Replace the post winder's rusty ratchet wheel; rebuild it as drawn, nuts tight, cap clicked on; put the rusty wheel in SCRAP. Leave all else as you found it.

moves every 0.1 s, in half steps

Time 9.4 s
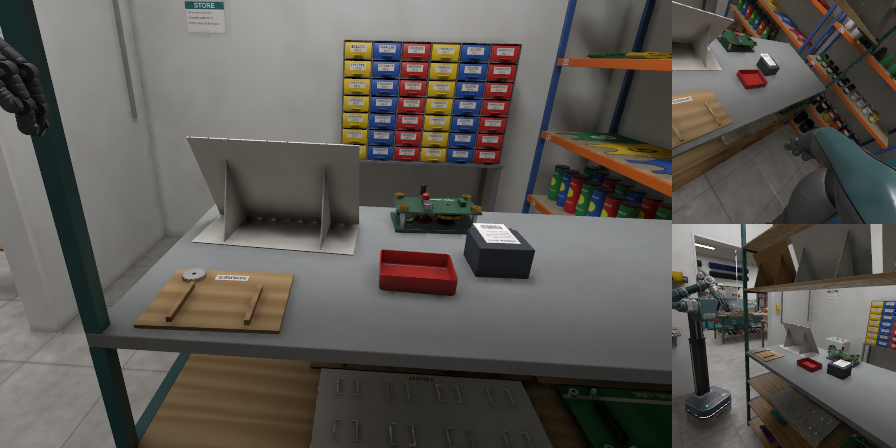C523 R420514334500600500593500536096t515488623i521606624m504606625r487607622l472604602e392500249

B498507495
B495514489
B492523483
B489531478
B488538473
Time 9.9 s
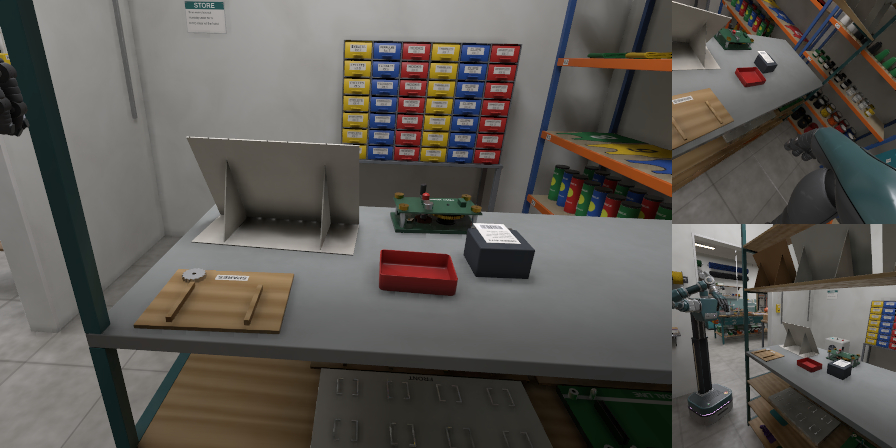C523 R413514335500600500595500531096t515488623i521606624m504606625r487607622l472604602e384500252

B486543468
B485549464
B483554460
B482558457
B480562454
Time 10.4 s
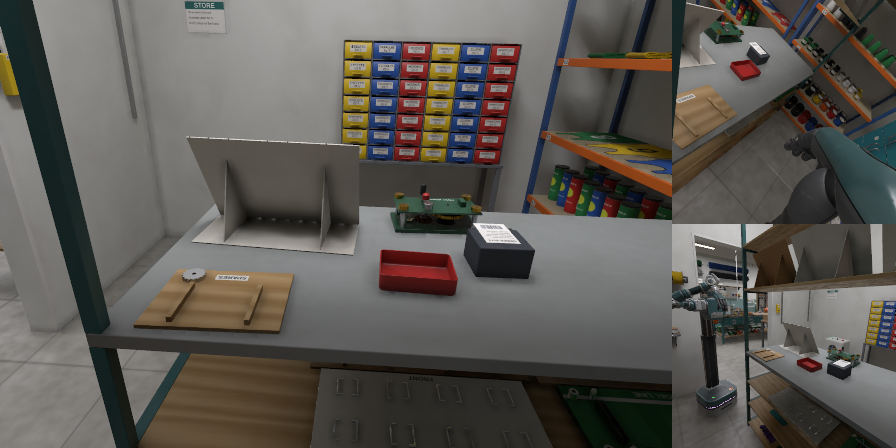C523 R397514341500600500598500518096t515488623i521606624m504606625r487607622l472604602e357500262

B480566452
B479569449
B479570448
B478571447
B479571447
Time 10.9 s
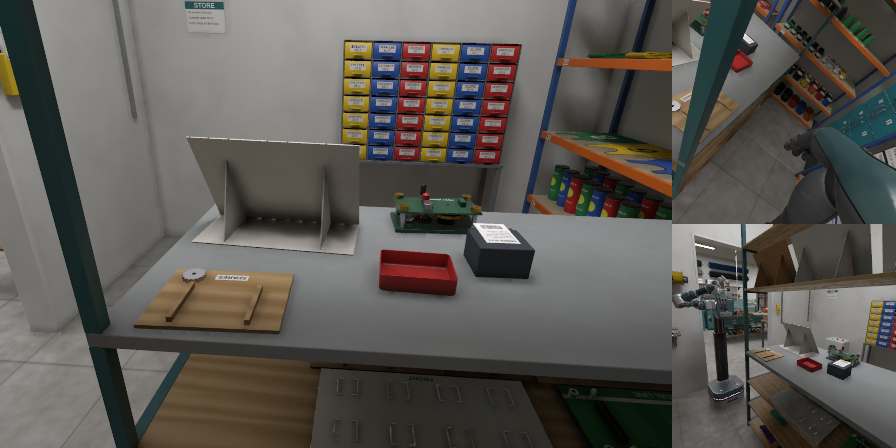C523 R376514352499600500600500499096t515488623i521606624m504606625r487607622l472604602e322500282

B479571447
B479570449
B479568450
B480565452
B481561455
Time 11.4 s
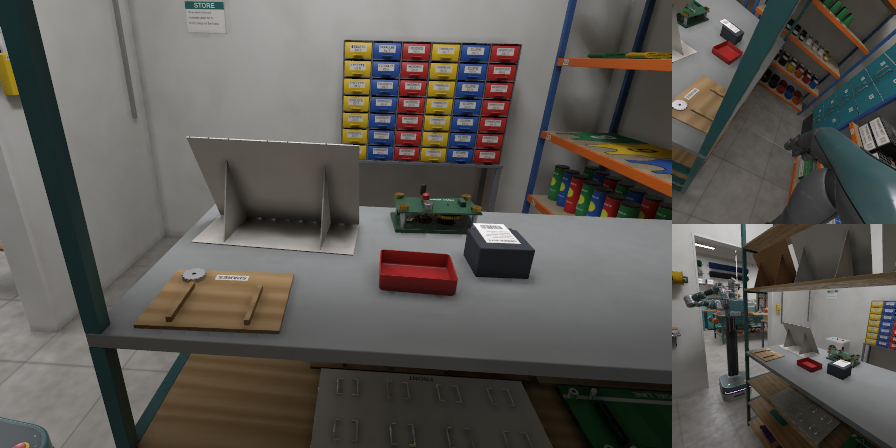C523 R358514366500600500598500481096t515488623i521606624m504606625r487607622l472604602e292500307

B482557458
B484552461
B485546465
B487540470
B489534475
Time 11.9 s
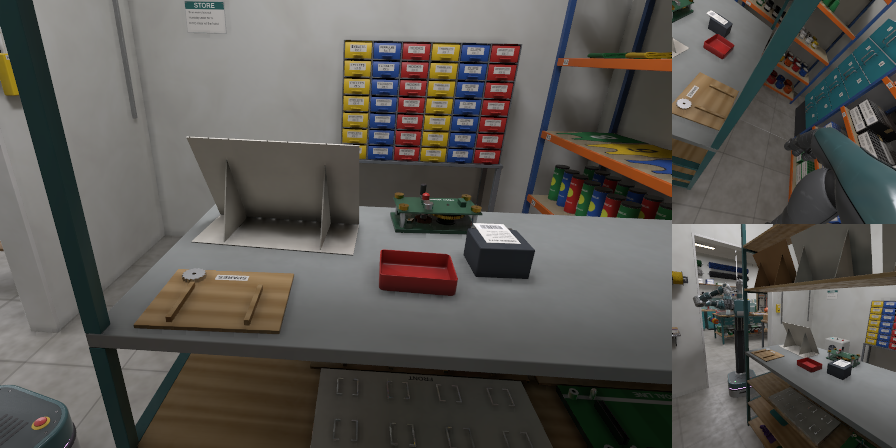C523 R347514378499600500595500468096t515488623i521606624m504606625r487607622l472604602e273500329

B491527480
B493520485
B495513490
hold
B499504499
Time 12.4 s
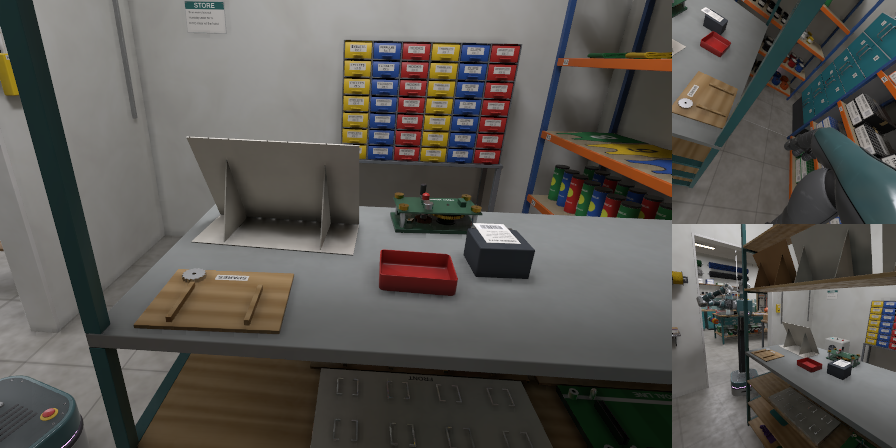C523 R344514382500600500593500464096t515488623i521606624m504606625r487607622l472604602e267500338

B499509499
B497517497
B495525495
B494533494
B493540493
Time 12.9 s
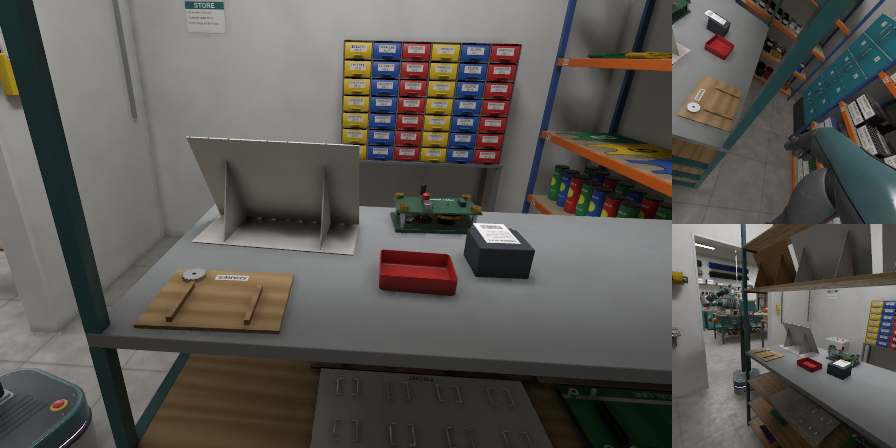C523 R345514392500600500593500463096t515488623i521606624m504606625r487607622l472604602e268500348

B491546492
B490551491
B490557490
B490561490
B489565489
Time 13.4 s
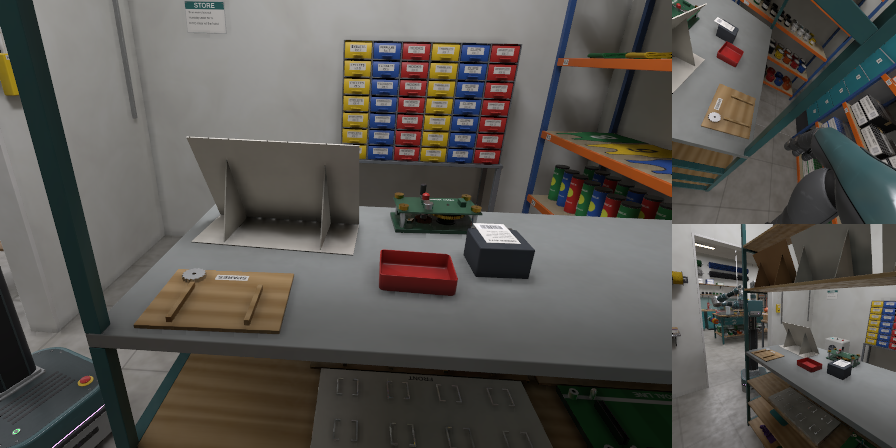C523 R349514417500600500592500460096t515488623i521606624m504606625r487607622l472604602e270500374

B488568488
B487571487
B487573487
B487574487
B487574487
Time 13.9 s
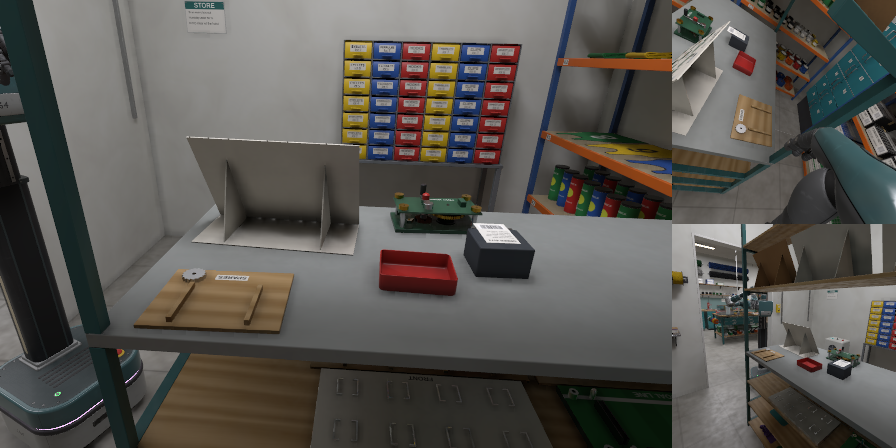C523 R355514450500600500590500456096t515488623i521606624m504606625r487607622l472604602e273500410

B487573488
B487572488
B488569488
B489566488
B489562489
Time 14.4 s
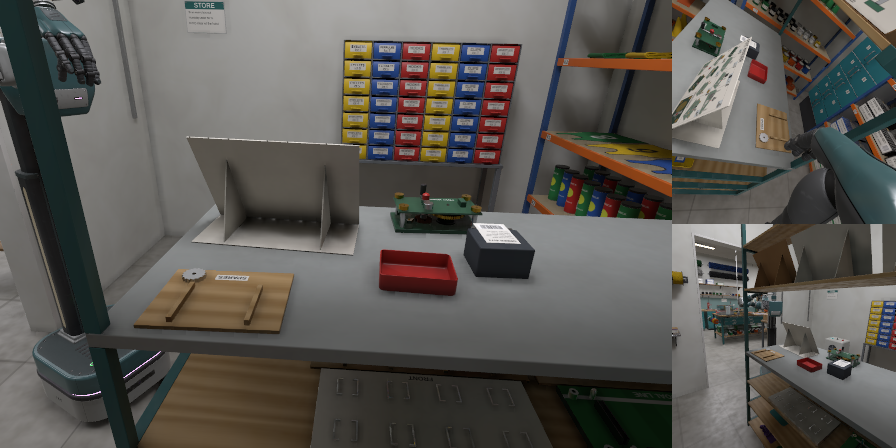C523 R362514481499600500588500452096t515488623i521606624m504606625r487607622l472604602e278500445

B489558490
B490553491
B492548492
B493542492
B494535494
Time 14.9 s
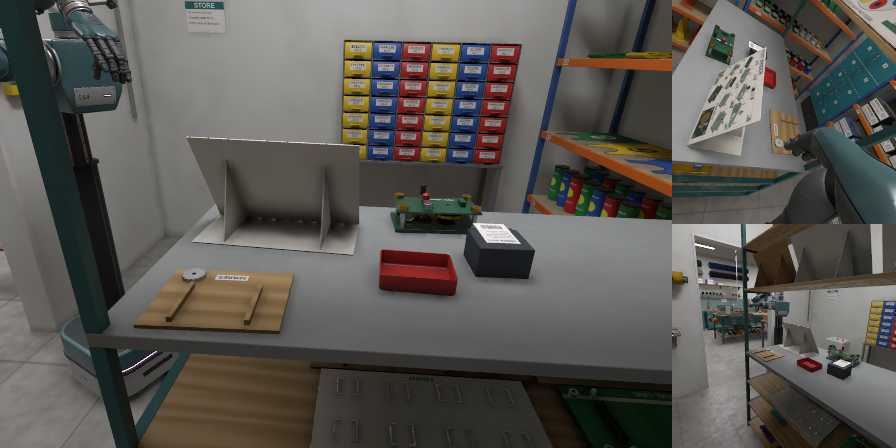C523 R368514503499600500586500449096t515488623i521606624m504606625r487607622l472604602e283500471

B495527495
B496520497
B498512497
B499505499
B501504498
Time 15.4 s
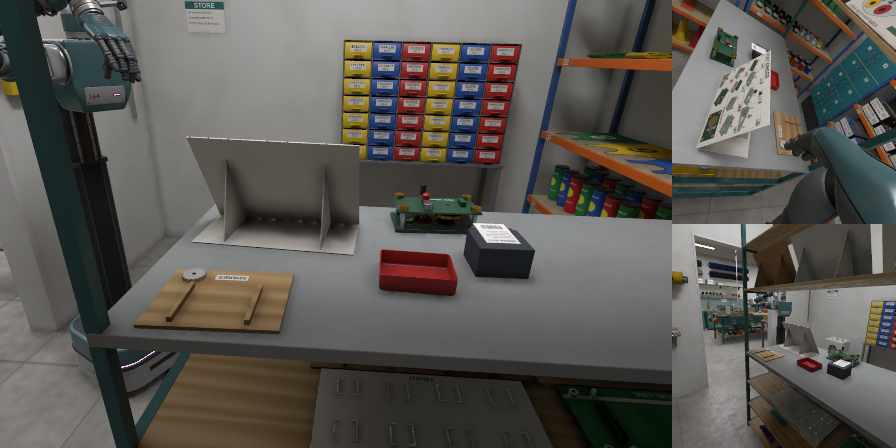C523 R369514509499600500586500448096t515488623i521606624m504606625r487607622l472604602e285500480

B503509496
B505516491
B507524488
B509531484
B511537481
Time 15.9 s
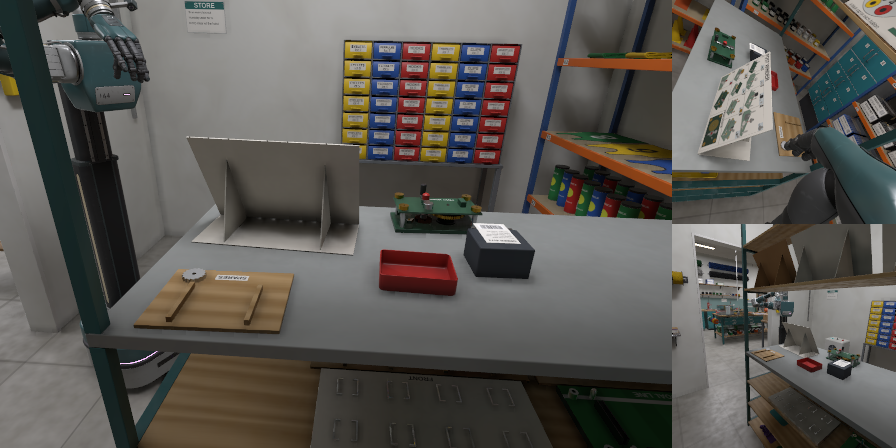C523 R374514513500600500583500445096t515488623i521606624m504606625r487607622l472604602e289500486

B513542478
B515547475
B517552472
B519556470
B520560468
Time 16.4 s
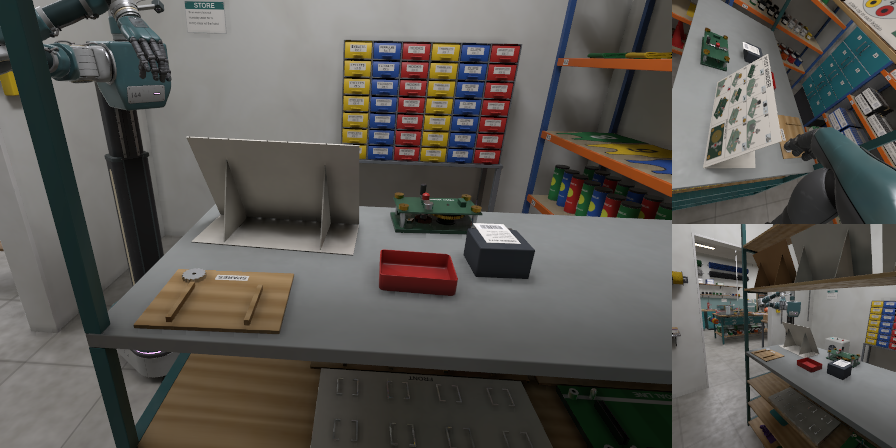C523 R386514522500600500578500437096t515488623i521606624m504606625r487607622l472604602e298500503

B521564467
B522567465
B523569463
B524570462
B524571462
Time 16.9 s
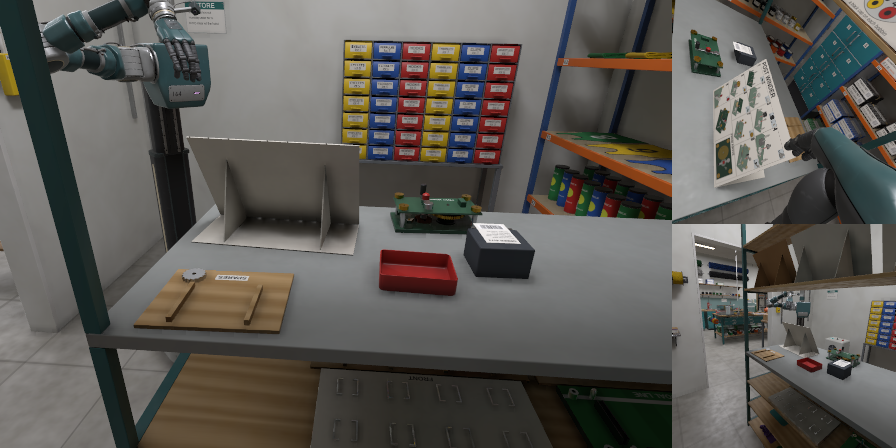C523 R404514533500600500569500427096t515488623i521606624m504606625r487607622l472604602e313500525

B524572462
B524571462
B524570463
B523569464
B522567464
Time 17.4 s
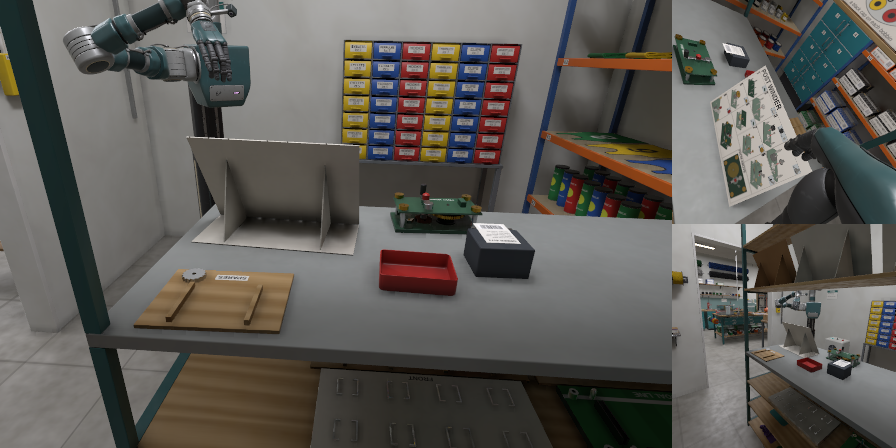C523 R423514541500600500558501419096t515488623i521606624m504606625r487607622l472604602e332500545

B521564466
B520560468
B519556470
B517551472
B515547475
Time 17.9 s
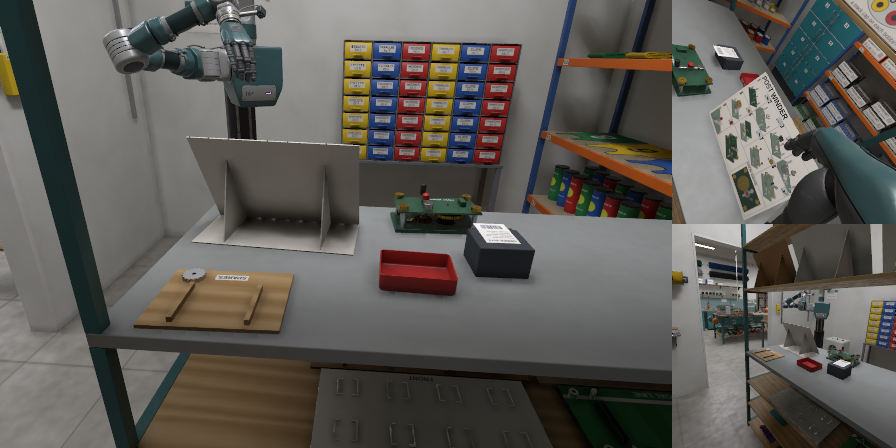C523 R440514545500600500549501413096t515488623i521606624m504606625r487607622l472604602e350500560

B513541479
B511536481
B509529485
B507523488
B505516492
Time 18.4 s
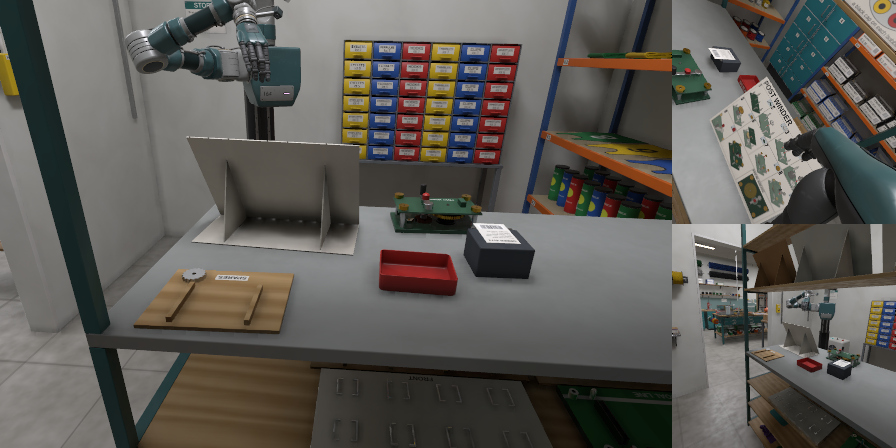C523 R449514547500600500543501410096t515488623i521606624m504606625r487607622l472604602e361500568

B503509495
hold
hold
hold
hold
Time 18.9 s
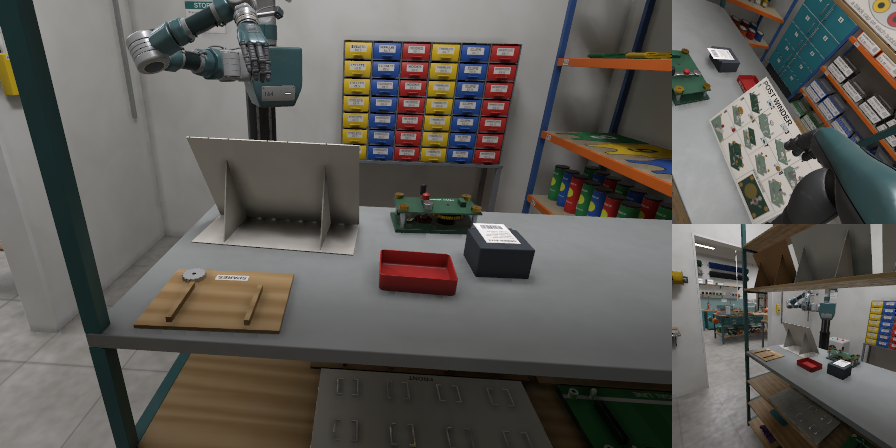C523 R449514547500600500543500410096t515488623i521606624m504606625r487607622l472604602e363500569

hold
E496501
E477503
E447508
E411512
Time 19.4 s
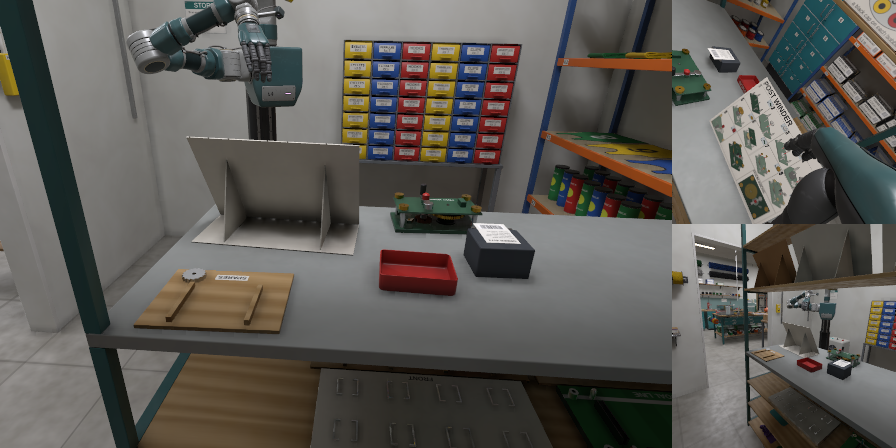C523 R449514547500600500543500410096t515488623i521606624m504606625r487607622l472604602e363500569

E381517
E362520
E355521
E363520
E384516
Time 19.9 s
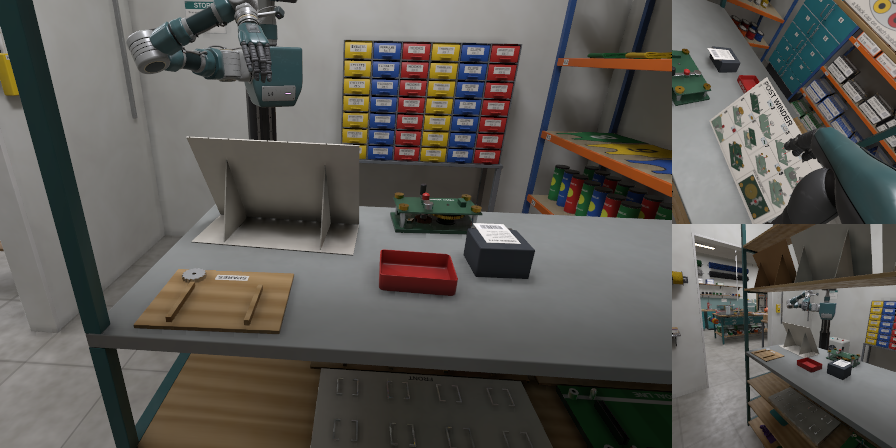C523 R449514547500600500543501410096t515488623i521606624m504606625r487607622l472604602e363500569

E416512
hold
hold
hold
hold
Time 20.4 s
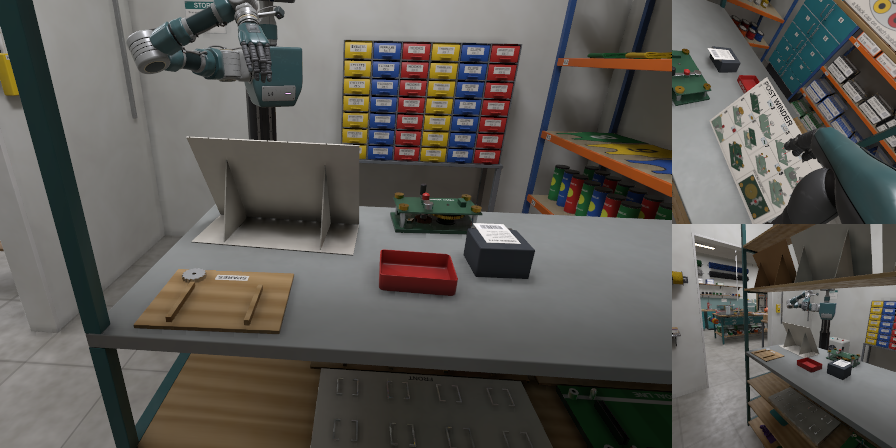C523 R449514547500600500543500410096t515488623i521606624m504606625r487607622l472604602e363500569

hold
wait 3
B502503499
B504509497
B507515495
B509520494
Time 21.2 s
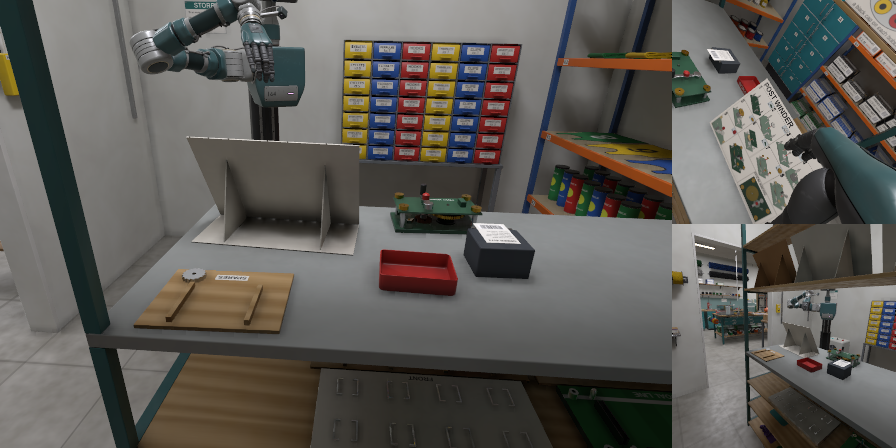C523 R453514547500600500542500409096t515488623i521606624m504606625r487607622l472604602e366500569

B512525493
B515531491
B517536490
B519540488
B521544487
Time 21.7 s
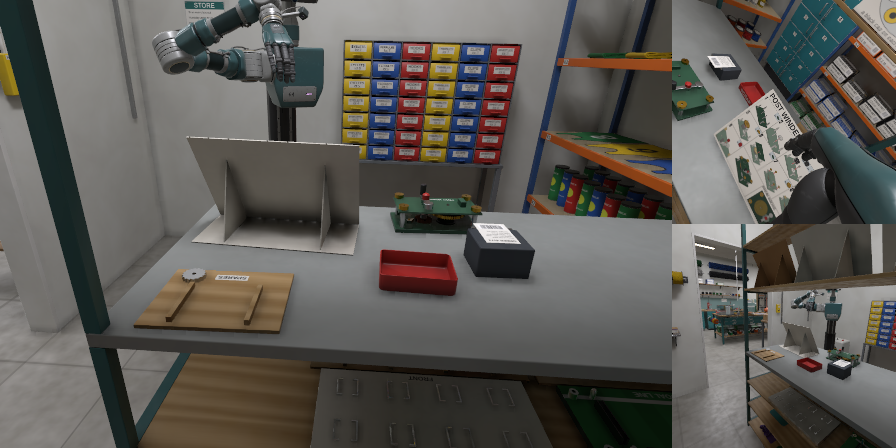C523 R468514546500600500539500408096t515488623i521606624m504606625r487607622l472604602e381500571

B523548486
B525551485
B526555484
B528558482
B529561482
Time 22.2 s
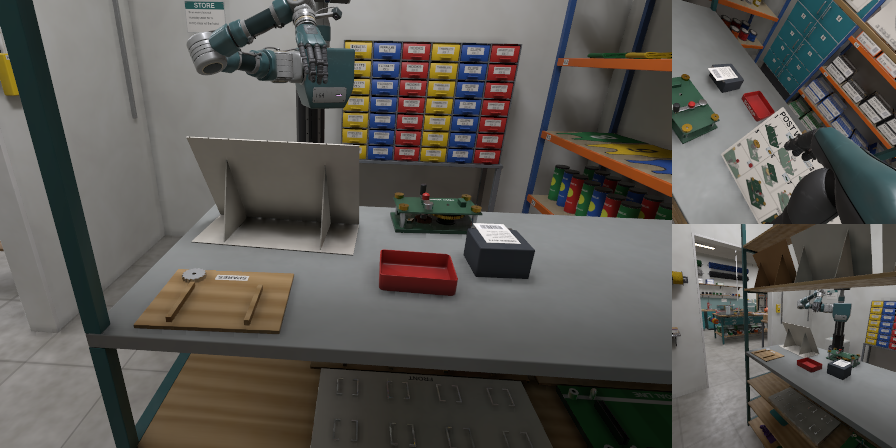C523 R491514543500600500533500406096t515488623i521606624m504606625r487607622l472604602e405500573

B531563481
B532566481
B533567480
B533568480
B533569479
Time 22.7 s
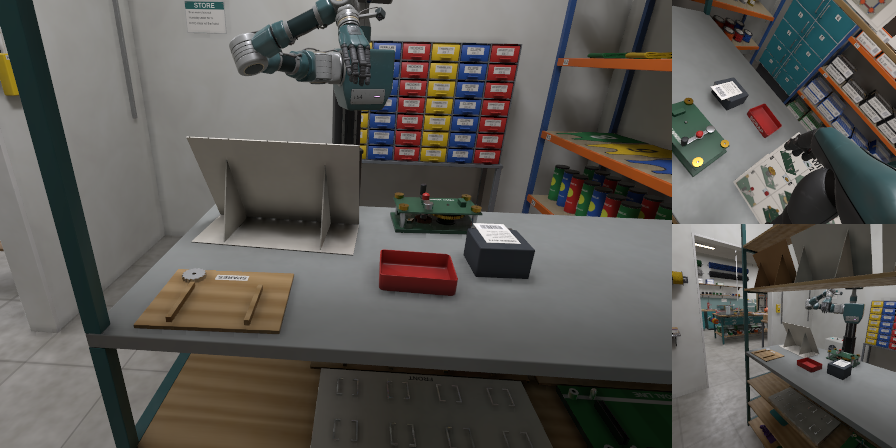C523 R520514538500600500526501404096t515488623i521606624m504606625r487607622l472604602e436500574

B534570479
B534569479
B534569480
B533568480
B532567480
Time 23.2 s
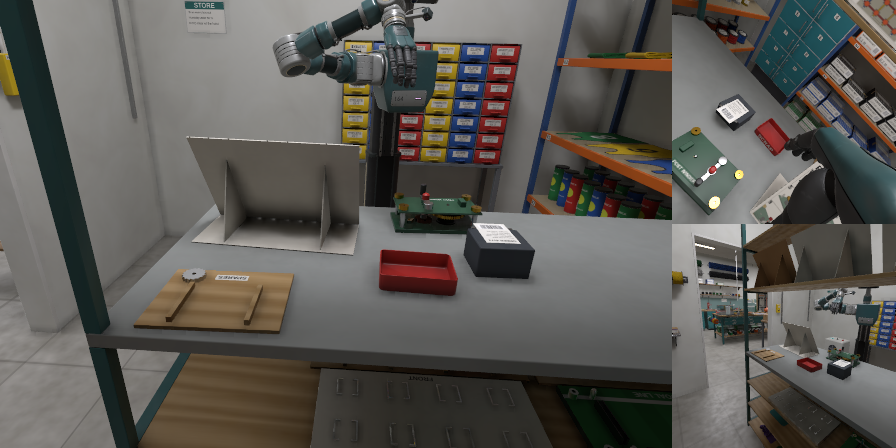C523 R550514530500600500519501402096t515488623i521606624m504606625r487607622l472604602e469500573

B531564480
B531562481
B530560482
B528558483
B525554484
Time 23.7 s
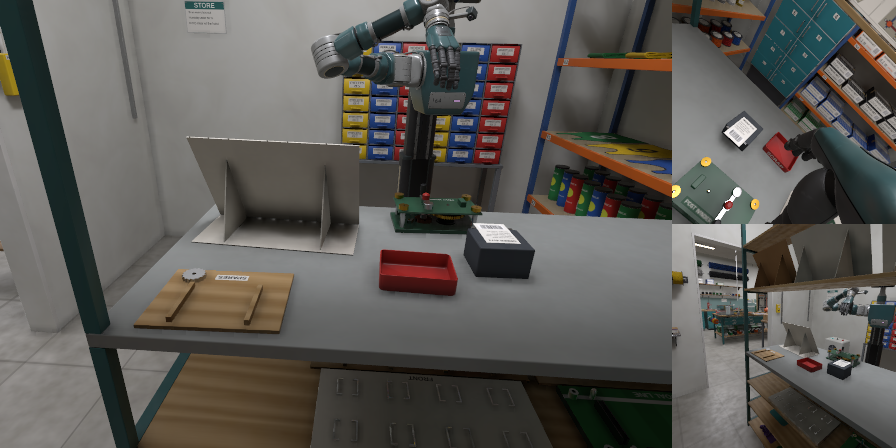C523 R575514521500600501513501401096t515488623i521606624m504606625r487607622l472604602e497500569

B524550485
B522547486
B520543487
B518538489
B516533491
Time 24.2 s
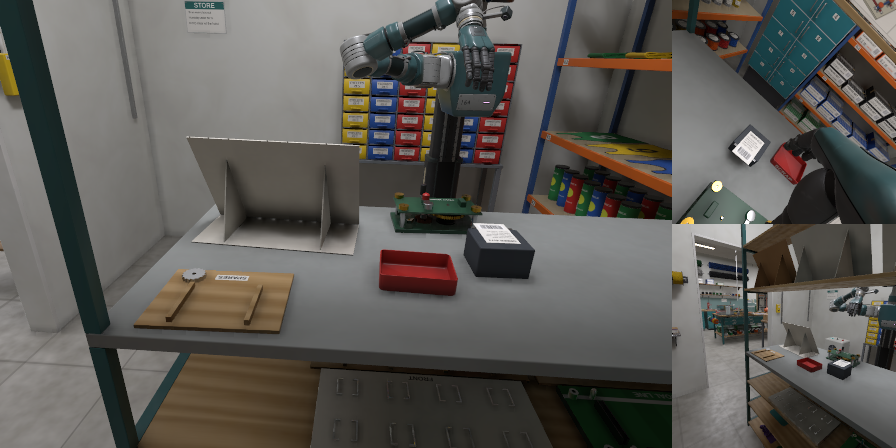C523 R593514514500600500508500400096t515488623i521606624m504606625r487607622l472604602e518500566

B514528492
B511523493
B508518494
B506513496
B504508498
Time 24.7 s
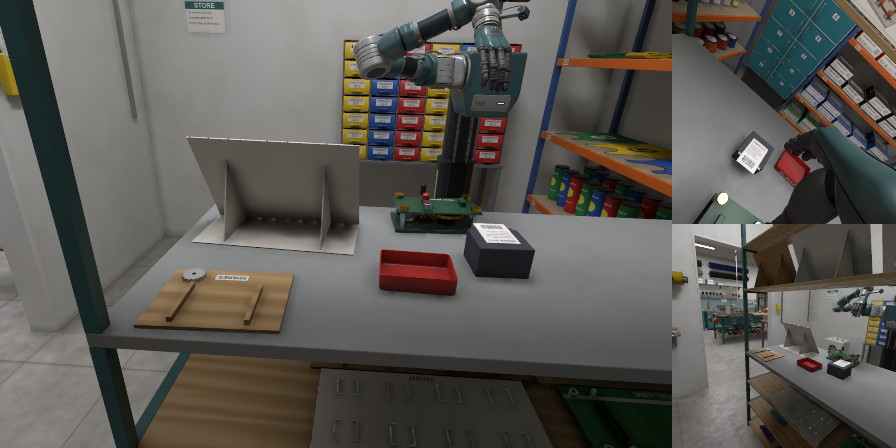C523 R601514511500600500506500400096t515488623i521606624m504606625r487607622l472604602e528500564

hold
hold
hold
hold
hold
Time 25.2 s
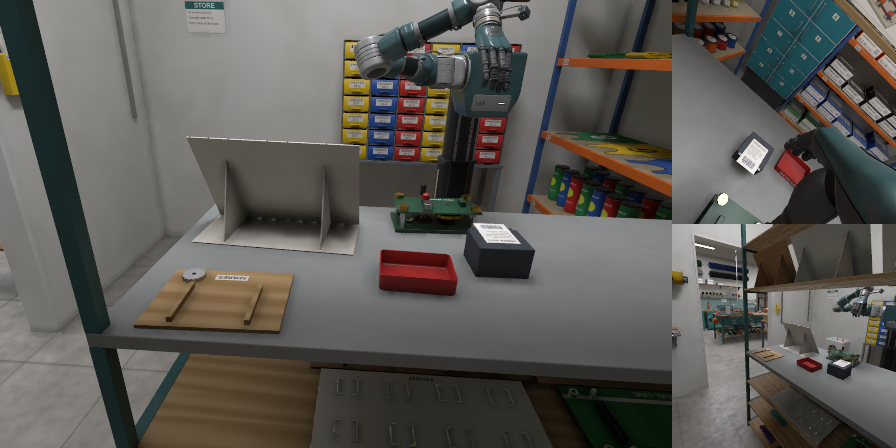C523 R601514511500600500506500400096t515488623i521606624m504606625r487607622l472604602e529500563

hold
hold
Ri501500500m501500500r500484501l500495502
Ri502500500r500456492l502471507
Rm502500500r502438465l506442491
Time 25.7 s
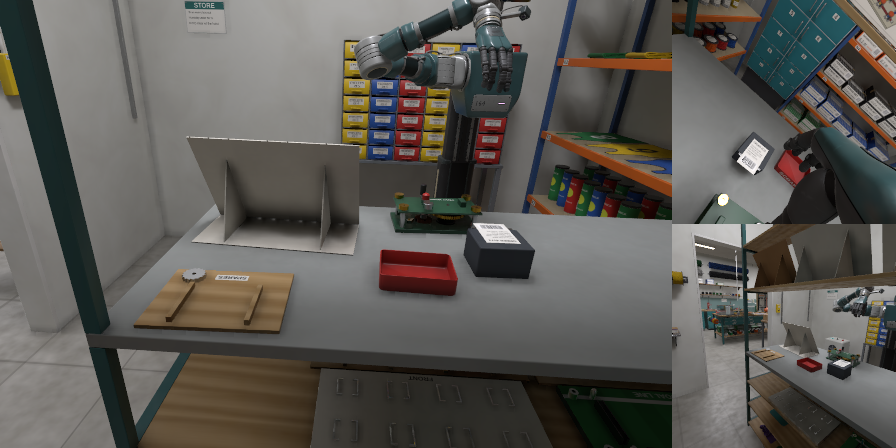C523 R601514510500600500506500400096t515488623i522605624m505606625r487575619l473586608e529500563

Ri502500500r503452448l507441463
Rr502478457l505467455
Rl501493467
Rr500500495l500500489
Rt500501500i500496501m500498500r500501496l500500495
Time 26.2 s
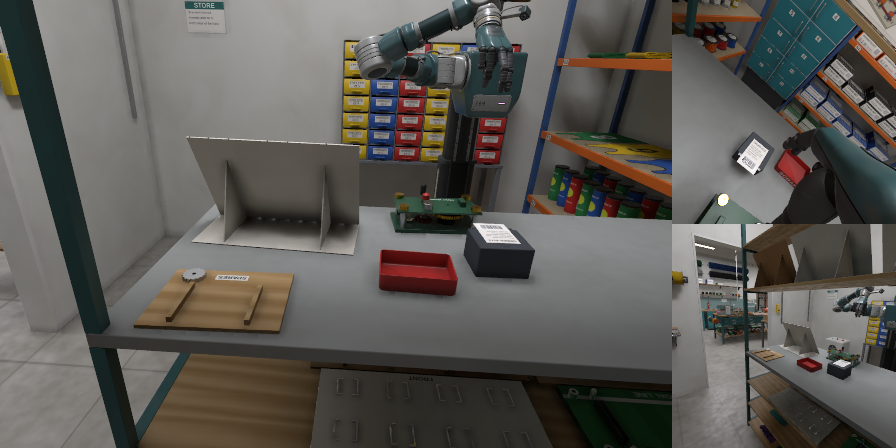C523 R601514510500600500506500400096t515488623i524605624m506606625r490539569l479538562e529500563

R500502504500508500500t500507501i500490501m500493500
R498508504500520500500t500511501i500486501m500488500
R494518506500542500500t500514501i500488500m500488500
R490526506500562500500t500513500i500489500m500488500e512480491
R486534505500574502500t500512500i500489500m500488500e514456495
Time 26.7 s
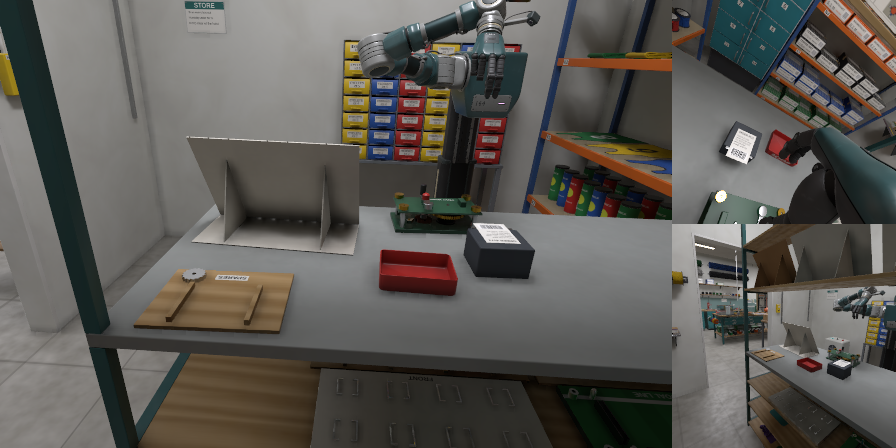C523 R599518511500600501471501404069t515505624i524586626m506590625r490540566l478539560e531499561

R484536507500582502500t500513500i500489500m500488500e520438495
R482536507500586500500t500513500i500489500m500488500e528434493
R482536505500586500500t500511500i500495500m500488500e534432494
R482536505500586500500t500508500i500494500m500495500e540434492
R482536507500586502500t500502500m500495500e544434492
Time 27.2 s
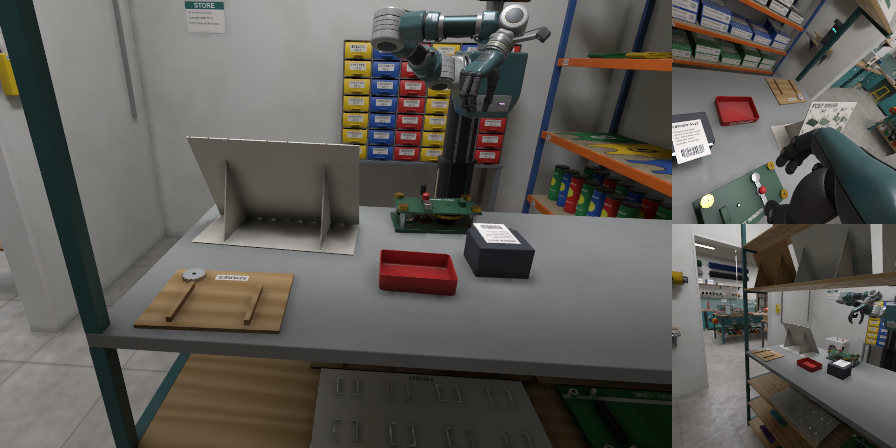C523 R593528512500600501413500451038t515521624i524574626m506574625r490540566l478539560e539482560

R482536507500586502500t500502500e550436492
R482538505500586500500t500506499i499496499m500495499r500500499l501500499e552440495
R482536505500586500500t499500500i500499500m500499500r501500500l501500500e552450495
R480536507500586500500t500500501r501500500e539478488
R480536507500586500500t500498500r500500501e521510481
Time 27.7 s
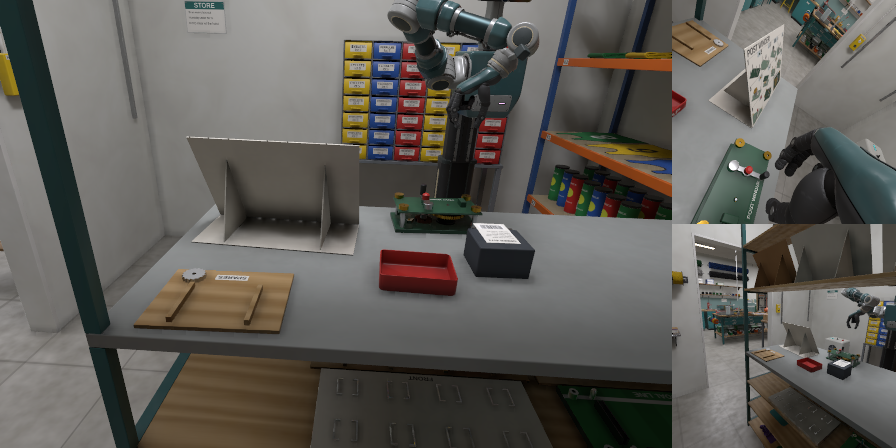C523 R588538513500600500404500527034t515522625i524571626m506571625r491540566l479539560e552468558

R480538507500586500500r499500500e507528478
R480540505500586500500e499532482
R480538507500586500500
R480538507500584500500
R482536507500584500500
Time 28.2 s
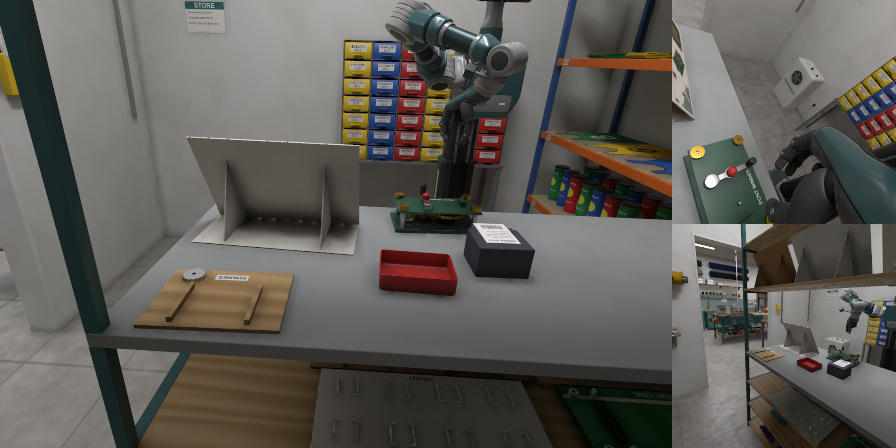C523 R582549514500600500450500587034t515522624i524571626m506571625r490540566l479539560e551476554

R482538507500586500500
R480538507500586500500
R480538507500586500500
R480536507498586500500e443550523
R482538507498586500500e434560533
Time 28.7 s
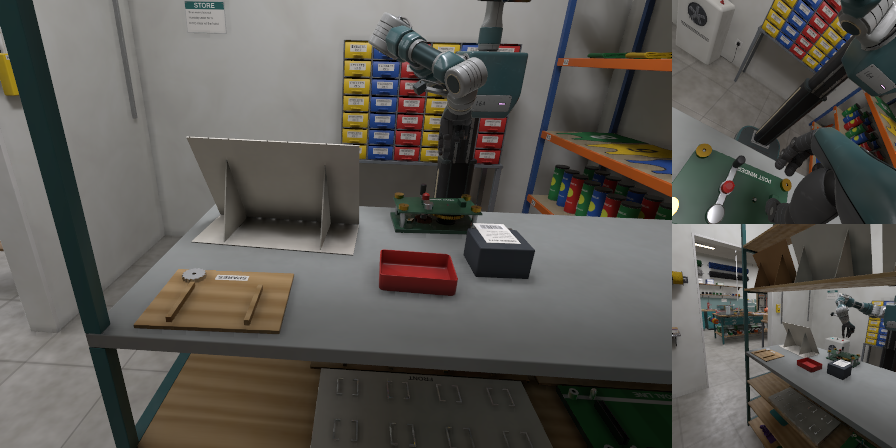C523 R577559515499600500526500597034t515522624i524571626m506571625r490540566l479539560e540486557

R480538507500584500500e434558543
R480536507500584500500e435554551
R480536507498586500500
R482538507498586500500
R482536507498586498500
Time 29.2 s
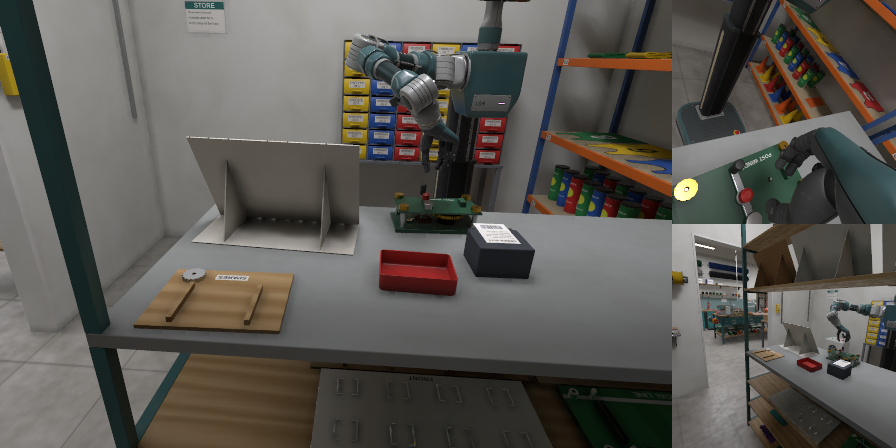C523 R571569516499600500586501551034t515522624i524571626m506571625r490540566l479539560e524498570

R482534507498582498500e450534572
R482532507498576500500e457536570
R488524505498558500500e472524551
R494516504498538500500
R500508502498520500500
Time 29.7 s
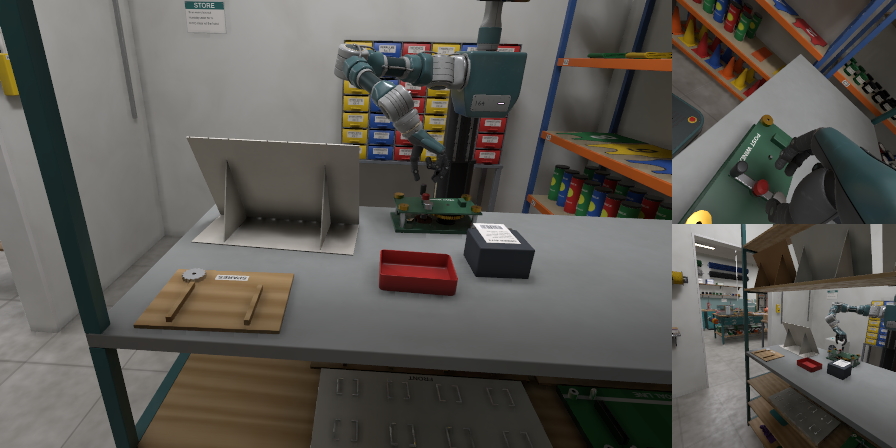C523 R567576517500600500600500500034t515522624i524571626m506571625r490540566l479539560e515504585

R500502502500508500500
hold
hold
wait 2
R504498504
R504498506
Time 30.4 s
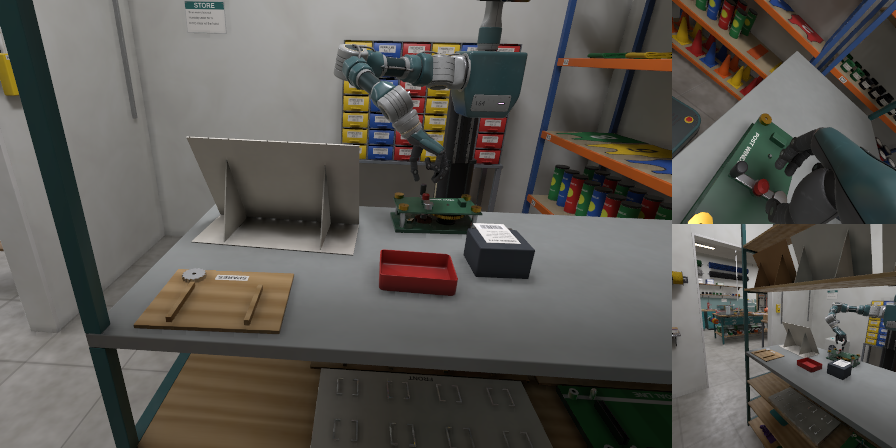C523 R567576517500600500600500499034t515522624i524571626m506571625r490540566l479539560e514504586

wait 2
R502498502
hold
R504500502
R508506502500498500500
R512516503500496500500
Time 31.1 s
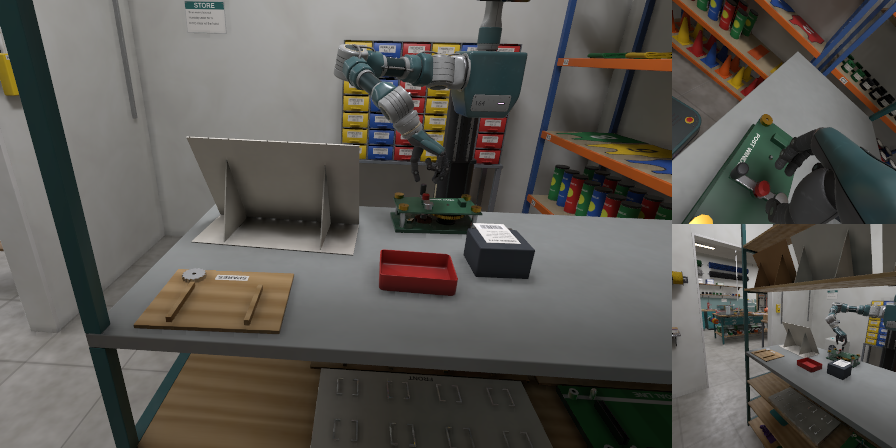C523 R568577517500600500600500500034t515522624i524571626m506571625r490540566l479539560e514504586

R514532503
R512542503500498500500
R506544502
R502536502t500504500i500495500m500495500
R502526502i500494500
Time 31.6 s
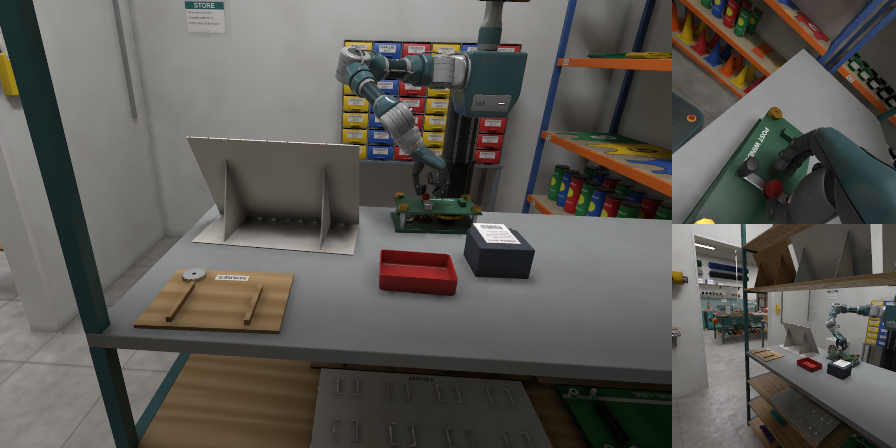C523 R570587517500600500600500501030t515524624i524569626m506569625r490540566l479539560e516507582

R502516502i500494500m500495500
Rt500503501i500494500m500495500
Rt500503501i500494500m500495500
Rt500504500i500494500m500495500
Rt500506500i500494500m500495500
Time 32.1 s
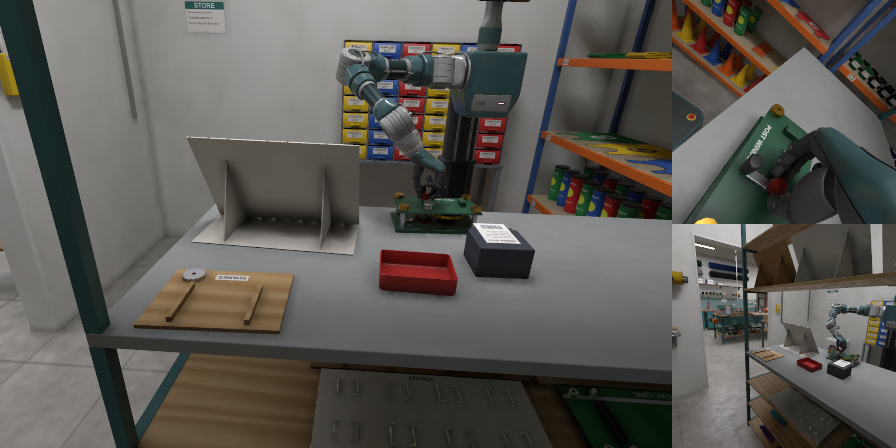C523 R570588517500600500600500501017t515528625i524559626m506561625r490540566l479539560e516507582

Rt500501500i500494500m500495500
Ri500493500m500495500
Ri500498499m500494500
Rt501512497i499495498m500497498r500500499l500500499
Rt502521494i498493496m500495496r500500497l500500498
